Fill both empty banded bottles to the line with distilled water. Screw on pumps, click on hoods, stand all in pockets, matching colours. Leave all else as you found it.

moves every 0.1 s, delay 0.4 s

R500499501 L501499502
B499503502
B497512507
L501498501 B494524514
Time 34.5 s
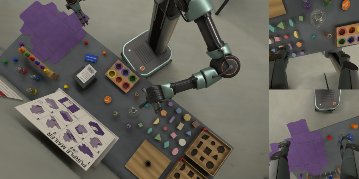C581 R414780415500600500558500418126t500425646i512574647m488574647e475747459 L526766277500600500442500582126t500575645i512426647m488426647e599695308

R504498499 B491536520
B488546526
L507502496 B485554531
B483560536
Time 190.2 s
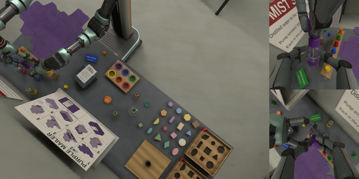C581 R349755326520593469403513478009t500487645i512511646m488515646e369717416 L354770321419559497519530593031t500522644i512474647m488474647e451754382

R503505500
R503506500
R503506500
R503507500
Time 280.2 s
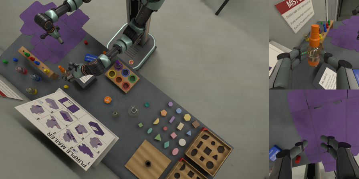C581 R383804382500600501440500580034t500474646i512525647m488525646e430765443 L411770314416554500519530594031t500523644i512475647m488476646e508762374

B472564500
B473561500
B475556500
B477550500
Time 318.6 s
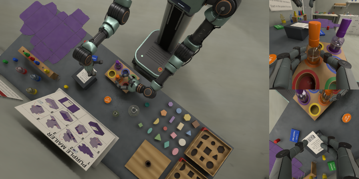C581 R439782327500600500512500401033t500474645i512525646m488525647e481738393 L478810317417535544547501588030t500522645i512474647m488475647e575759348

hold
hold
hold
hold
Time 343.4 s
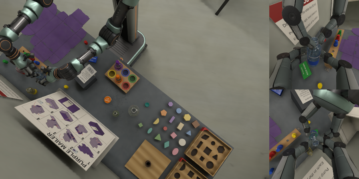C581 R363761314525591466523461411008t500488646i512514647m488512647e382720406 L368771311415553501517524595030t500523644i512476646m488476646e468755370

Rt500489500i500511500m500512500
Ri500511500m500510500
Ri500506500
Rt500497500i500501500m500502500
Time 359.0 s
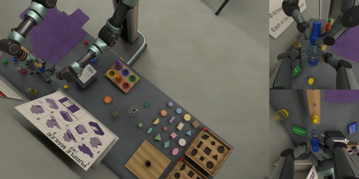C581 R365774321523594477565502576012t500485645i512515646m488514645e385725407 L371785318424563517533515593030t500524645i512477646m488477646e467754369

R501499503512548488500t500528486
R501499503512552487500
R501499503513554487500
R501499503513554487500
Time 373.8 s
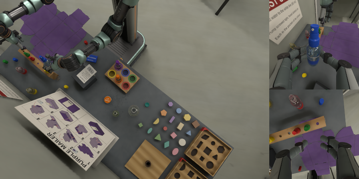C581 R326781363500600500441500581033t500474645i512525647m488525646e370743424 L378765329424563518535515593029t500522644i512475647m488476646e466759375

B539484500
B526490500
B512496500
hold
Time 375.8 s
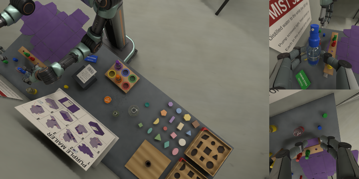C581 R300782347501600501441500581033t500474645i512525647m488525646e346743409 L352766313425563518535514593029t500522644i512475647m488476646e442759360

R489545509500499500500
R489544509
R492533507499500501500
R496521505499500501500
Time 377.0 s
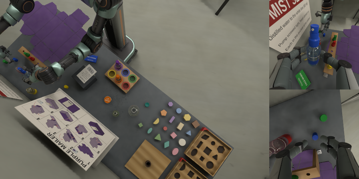C581 R293808352500600500440500580033t500474645i512525647m488525646e344746414 L352766313425563518535514593029t500522644i512475647m488476646e442759360

hold
hold
hold
hold
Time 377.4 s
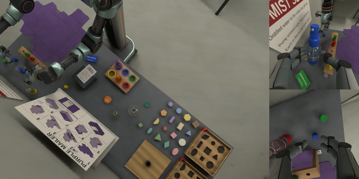C581 R293808352500600500440500580033t500474645i512525647m488525646e344746414 L352766313425563518535514593029t500522644i512475647m488476646e442759360

hold
hold
hold
R501505501
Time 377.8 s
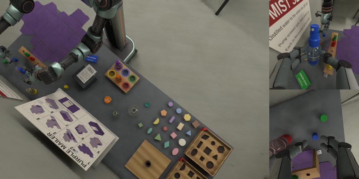C581 R293808352500600500440500580033t500474645i512525647m488525646e344746414 L352766313425563518535514593029t500522644i512475647m488476646e442759360

R502512502
R502521502
R502526501t500504500i500496500m500497500
R502522501i500495500m500496500
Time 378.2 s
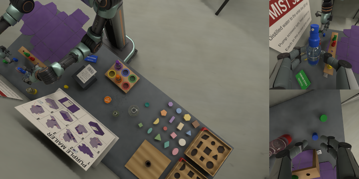C581 R293808352500600500440500580033t500474645i512525647m488525646e343745414 L352766313425563518535514593029t500522644i512475647m488476646e442759360

R502515501t500504500i500495500
R501507501t500504500i500495500m500496500
Rt500504500i500495500m500496500
Rt500504500i500495500m500496500
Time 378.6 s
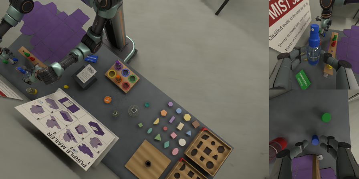C581 R294818352500600500440500580028t500477645i512522647m488523646e343744413 L352766313425563518534514593029t500522644i512475647m488476646e442759360

Rt500504500i500495500m500496500
Rt500504500i500495500m500496500
Rt500502500i500495500m500496500
Rt500505498i500496498m500497499
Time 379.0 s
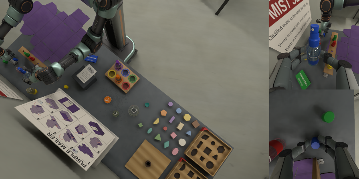C581 R294820352500600500440500580020t500481645i512517647m488519646e343744412 L352766313425563518535514593029t500522644i512475647m488476646e442759360

Rt500517492i500488494m500488495
Rt500527486i500480490m500480491
Rt500529484i500478489m500478489
Rm500477489
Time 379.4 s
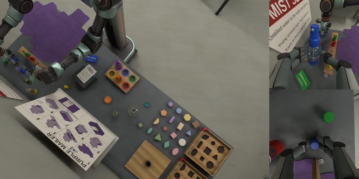C581 R294820352500600500440500580014t500483646i512513647m488516647e343744413 L352766313425563518535514593029t500522644i512475647m488476646e442759360

Rm500476489
hold
hold
hold
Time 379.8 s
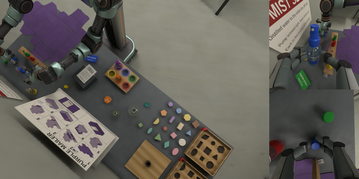C581 R294820352500600500440500580009t500486644i512511645m488515646e343744413 L352766313425563518535514593029t500522644i512475647m488476646e442759360

hold
hold
R501492501 L504501501499500499500
R502483501 L507504501498500497500
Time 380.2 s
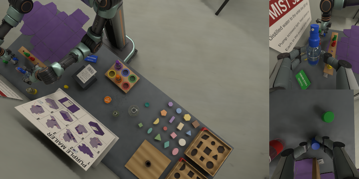C581 R294820352500600500440500580009t500486644i512511645m488515646e343744413 L352766313425563518535514593029t500522644i512475647m488476646e442759360

R502471499499499500500 L507505499497499494500
R504461496498499499500 L506504496496498492500
R508455489495497498500 L504502496497498493500
R514453480492494497500 L502502496498499495500
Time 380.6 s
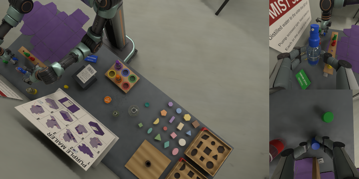C581 R294819352500600500440500580009t500486644i512511645m488515646e343744413 L353767313425564518535514593029t500522644i512475647m488476646e442759360

R521457473491492497500
R526460468490492497500i500480491m500476488
R530463466489493497500
R531464467489493497500
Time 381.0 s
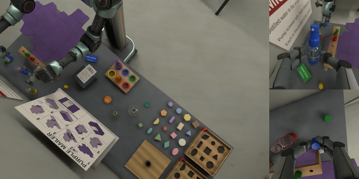C581 R297801347502600493437507577009t500486644i512511645m488515646e345746414 L355769311432572514534515593029t500522644i512475647m488476646e440759361

R531465468489492497500
R531466468489492497500
R531465468488493498500
R532465469488493498500
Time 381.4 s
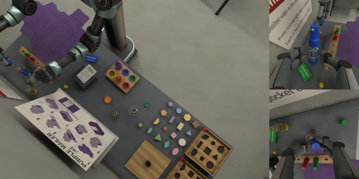C581 R308785333508598479429520568009t500486644i512511646m488515646e349745409 L355769311432572513534515593029t500522644i512475647m488476646e440758361

R530468472489493498500
R527471474490494498500
R520478482492496499500
R513485489495497499500
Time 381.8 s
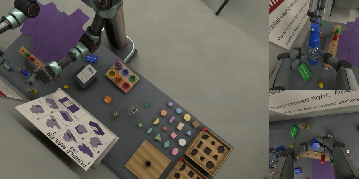C581 R321771320514593465424532556009t500487644i512511646m488515646e355742403 L355769311432572513534515593029t500522644i512475647m488476646e440758361

R507493496
hold
hold
R500499502499500500500
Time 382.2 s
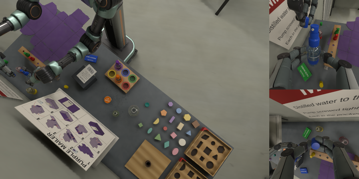C581 R330762311518588456421540546009t500487644i512511646m488515646e358740400 L355769311432572514534515593029t500522644i512475647m488476646e440758361

hold
hold
hold
hold
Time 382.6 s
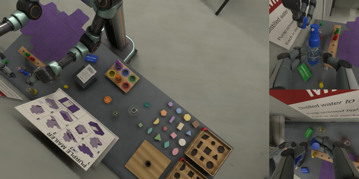C581 R330762311519588456421540546009t500487644i512511646m488515646e359740399 L355769311432572514534515593029t500522644i512475647m488476646e440758361

hold
R500499501
Rt500526485m500475487
hold
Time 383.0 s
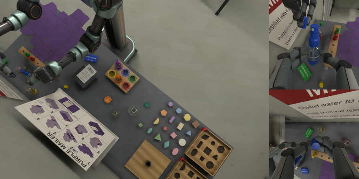C581 R330762311519588456421540545009t500487644i512511646m488515646e359740400 L355769311432572513534515593029t500522644i512475647m488476646e440758361

hold
hold
hold
B498501500
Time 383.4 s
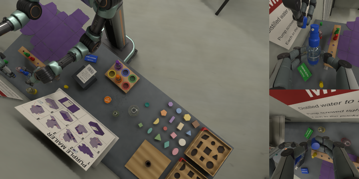C581 R330762311519588456421540545009t500486644i512511646m488515646e358740400 L355769311432572513534515593029t500522644i512475647m488476646e440758361

B493503500
B484507500
R503498503 B474510499
B465514499
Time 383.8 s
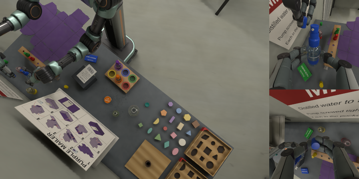C581 R330762311519588456421540546009t500486644i512511646m488515646e359740400 L355769311432572513534515593029t500522644i512475647m488476646e440758361

B458517499
B452520500
B445523500
B441524499
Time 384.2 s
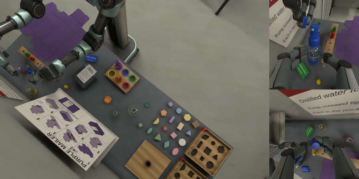C581 R336763314519588456421541546009t500486644i512511646m488515646e364740403 L361770314433573514535514593029t500522644i512475647m488476646e445758364

L501499500 B436526499
B434527499
B434528499
B432529499
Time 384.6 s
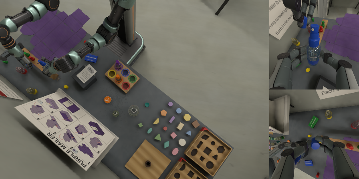C581 R358762328519588456421540546009t500486644i512511646m488515646e388740417 L383770328433573514535515593029t500522644i512475647m488476646e469758377

B432528499
B435527499
B438526499
B441524499
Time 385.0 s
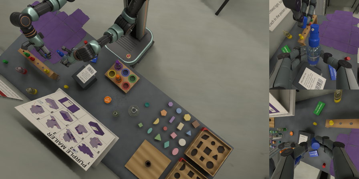C581 R384762343519587455421540546009t500486644i512511646m488515646e414740431 L409769343433572514535515593029t500522644i512475647m488476646e495758392

B448521499
B453519499
B460517500
B469513500
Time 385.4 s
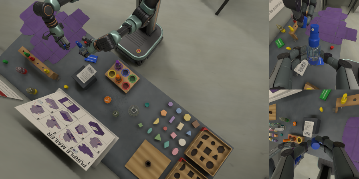C581 R409762357518588455421540546009t500486644i512511646m488515646e438740445 L434769357432572514535515592029t500522644i512475647m488476646e519758405

B477509500
Rt500525486m500475487 B486506499
hold
hold
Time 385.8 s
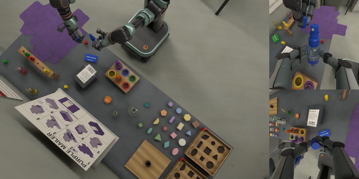C581 R423762365518587455421540546009t500486644i512511646m488515646e451740453 L449769365432572514535515592029t500522644i512475647m488476646e532758412

hold
hold
hold
hold
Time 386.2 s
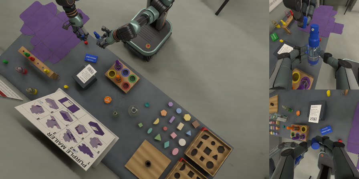C581 R428762367518588455421540546009t500486644i512511646m488515646e457740456 L453769367432572514535515592029t500522644i512475647m488476646e538758416

hold
hold
hold
hold
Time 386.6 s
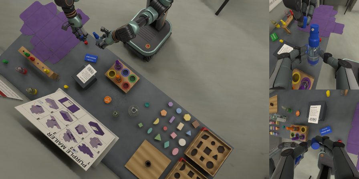C581 R428762368519588455421540546009t500486644i512511646m488515646e457740456 L453769367433572514535515592029t500522644i512475647m488476646e538758416

hold
hold
hold
R500496502501499499500 L501504500
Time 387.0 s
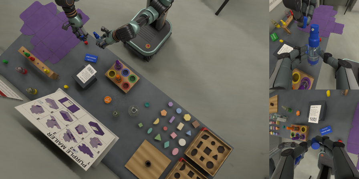C581 R427762367519588455421540546009t500486644i512511646m488515646e457740456 L452769367433572514535515592029t500522644i512475647m488476646e538758416

R499493501503498498500 L500512497500501500500
R500491497506497496500 L497523491
R504491494508496495500 L493530484499501501500
R510496490509495494500 L485529479
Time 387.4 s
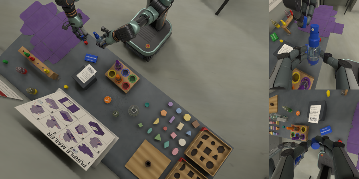C581 R428762368519588456421541546009t500486644i512511646m488515646e457739456 L453770367432572514535515592029t500522644i512475647m488476646e538758416

R515503489508495494500 L480520478500499500500
R515506491506496495500 L481510483500498500500
R510506496504497497500 L487504490
R506503500 L493500497
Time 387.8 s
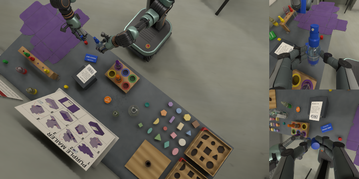C581 R428759366526590464421541546009t500486644i512511646m488515646e453733453 L450780363432572515537515592029t500522644i512475647m488476646e540758414

hold
R502499502 L501498502500499500500
hold
hold
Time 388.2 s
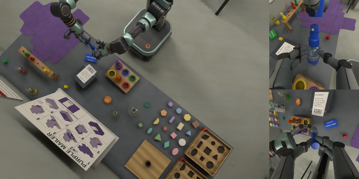C581 R433762362533591474421542545009t500486644i512511646m488515646e451723448 L443785356432572514536515592029t500522644i512475647m488476646e535753407

hold
hold
hold
hold
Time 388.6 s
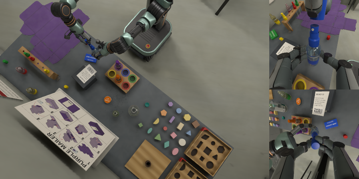C581 R433762362533591474421542545009t500486644i512511646m488515646e451723448 L443784356432572514535515593029t500522644i512475647m488476646e535753407

hold
hold
R501499502
hold
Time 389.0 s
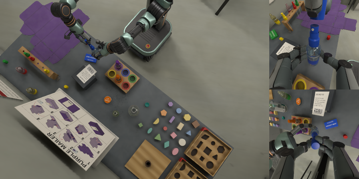C581 R433762362533591474421542545009t500486644i512511646m488515646e451723448 L443784356432572514535515593029t500522644i512475647m488476646e535753407

hold
hold
hold
hold
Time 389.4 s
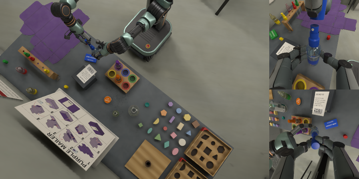C581 R433762362533591474421542545009t500486644i512511646m488515646e451723448 L443784356432572514535515593029t500522644i512475647m488476646e535753407

hold
hold
hold
hold
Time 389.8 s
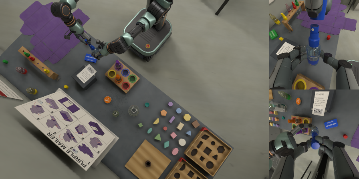C581 R433762362533591474421542545009t500486644i512511646m488515646e451723448 L443784356432572514535515593029t500522644i512475647m488476646e535753407

hold
hold
hold
hold
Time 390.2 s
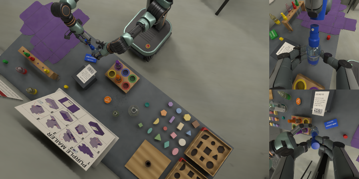C581 R433762362533591474421542545009t500486644i512511646m488515646e451723448 L443784356432572514535515593029t500522644i512475647m488476646e535753407

hold
hold
Rt500525487m500474486
hold
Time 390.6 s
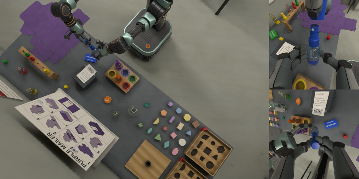C581 R433762362533591474421542545009t500486644i512511646m488515646e451723448 L443784356432572514535515593029t500522644i512475647m488476646e535753407

hold
hold
hold
hold
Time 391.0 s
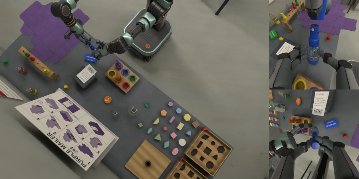C581 R433762362533591474421542545009t500486644i512511646m488515645e451723448 L443784356432572514535515593029t500522644i512475647m488476646e535753407

hold
R502499501501500501500
R502500500502500502500
R502501499502500503500
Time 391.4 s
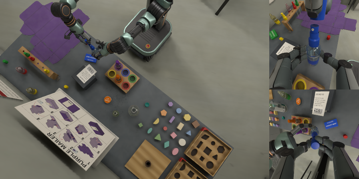C581 R433762362533591474421542545009t500486644i512511646m488514645e451723448 L443784356432572514535515593029t500522644i512475647m488476646e535753407

R503502499502500503500
R503503499
R502503499
R502504500
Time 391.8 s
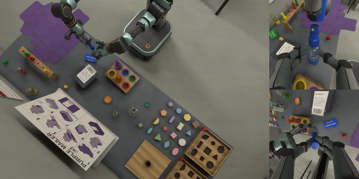C581 R434762362531592476420539546009t500486644i512511646m488514645e452722447 L443784356432572514535515593029t500522644i512475647m488476646e535753407

R502504501
R503504501
R503503501
R503502501
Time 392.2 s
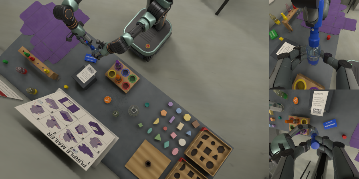C581 R434764361529593477420537547009t500486644i512511646m488514645e452721446 L443784356432572514535515593029t500522644i512475647m488476646e535753407

R502501502
R501500502
hold
hold
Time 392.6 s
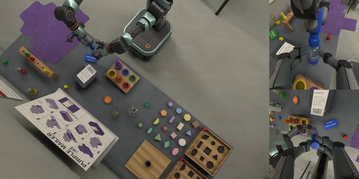C581 R435766360529593477420537547009t500486644i512511646m488514645e453721446 L443784356432572514535515593029t500522644i512475647m488476646e535753407

hold
hold
hold
R501499502
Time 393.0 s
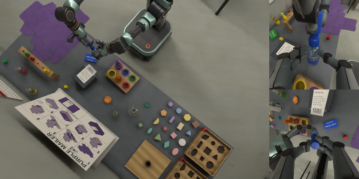C581 R435767360529593477420537547009t500486644i512511646m488514645e453721446 L443784356432572514535515593029t500522644i512475647m488476646e535753407

R502501501
R503503501
R503503501t500526486m500476487
R503504500
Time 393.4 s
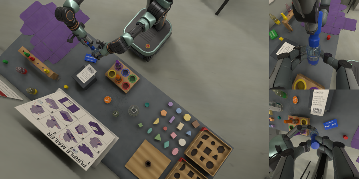C581 R435766360529593477420537547009t500486644i512511646m488514645e453721446 L443784356432572514535515593029t500522644i512475647m488476646e535753407

R503505500
R504506500
R505507501
R505507501
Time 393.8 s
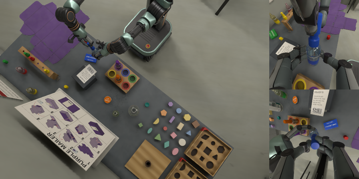C581 R435767360529593476420537547009t500486644i512511646m488514645e453721446 L443785356432572514535515593029t500522644i512475647m488476646e535753407

R505507501
R501497503500500500500 L500498501500500500500
L502500501
hold
